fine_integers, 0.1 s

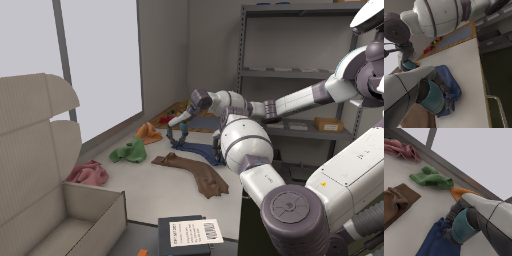R 856 -190 822, -2 0 -100, 100 0 -2, 6, tips 21 45 152, 30 71 154, 6 73 154. L 622 -65 821, 1 -2 -100, -53 85 -3, 0, tips 21 -52 151, 29 -71 153, 6 -70 153. Base. Camera 538 893 1273, 21 -93 -31, -97 -23 1
85606,-19030,82206,-22102,-22095,175,642,2139,4522,15190,2986,7092,15386,579,7315,15390,62201,-6535,82106,-8580,30162,-413,0,2128,-5223,15069,2907,-7129,15350,633,-6957,15299,0,0,0

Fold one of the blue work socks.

85285,-19057,81897,-22097,-22065,201,0,2429,6754,14345,2891,5626,14847,580,6523,15123,62216,-6533,81812,-8586,30189,-368,0,2389,-7016,14351,2969,-5642,14754,652,-6427,15051,9,0,-1
